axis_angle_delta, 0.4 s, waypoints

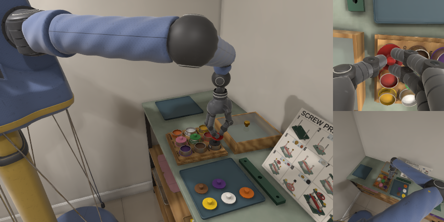R 645 -571 124, 0 -1 -100, -90 44 0, 4, tips 0 -14 177, 15 13 179, -15 11 178. Camera -100 -1162 749, 53 70 -47, 77 -63 -6

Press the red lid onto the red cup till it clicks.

position: 3.3 7.5 -0.7; rotation: 0.96 0.12 0.26 0.3; gripper: 0.0; thumb: 0.0 0.8 -0.3; index: 0.0 -0.8 -0.3; middle: 0.0 -0.6 -0.2
